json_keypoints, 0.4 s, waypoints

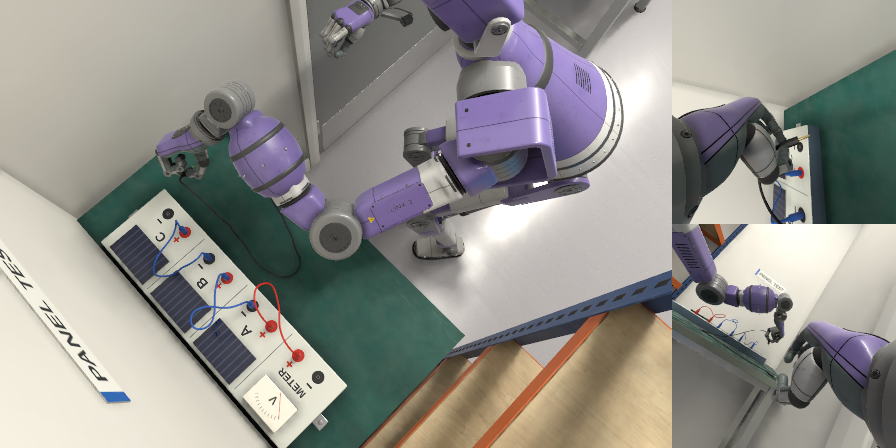R 381 -126 52, 55 61 -57, 38 42 82, 11, tips 18 29 106, 18 66 108, 6 44 74, -10 40 66. L 661 201 125, 10 51 -85, -98 18 0, 0, tips 17 -35 106, 19 -55 108, 7 -45 62, -10 -43 56. Base. Camera 347 594 1123, 1 -29 -96, -100 -2 -1
{"right": {"points": [315.3, -198.5, 121.0, 375.5, -132.2, 39.7, 387.3, -119.0, 65.1], "thumb": [17.8, 28.7, 106.4], "index": [17.6, 65.8, 108.0], "middle": [6.3, 43.7, 74.0], "ring": [-10.1, 40.4, 66.1]}, "left": {"points": [649.6, 139.3, 227.1, 651.4, 202.7, 124.7, 671.1, 199.1, 124.8], "thumb": [17.1, -35.4, 106.1], "index": [18.7, -55.1, 108.0], "middle": [6.6, -44.8, 62.4], "ring": [-10.1, -43.1, 55.5]}, "base": [0.0, 0.0, 0.000]}

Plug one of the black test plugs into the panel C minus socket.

{"right": {"points": [315.3, -198.5, 121.0, 375.5, -132.1, 39.6, 387.4, -118.9, 65.1], "index": [17.4, 65.7, 107.7], "middle": [6.1, 43.8, 74.3], "ring": [-10.1, 40.4, 66.2]}, "left": {"points": [672.7, 143.3, 213.2, 678.1, 234.0, 134.2, 697.9, 231.4, 135.0], "thumb": [18.0, -46.3, 100.1], "index": [21.9, -42.2, 100.1], "middle": [6.6, -45.8, 60.4], "ring": [-10.1, -44.1, 54.5]}, "base": [0.0, -0.1, 0.000]}
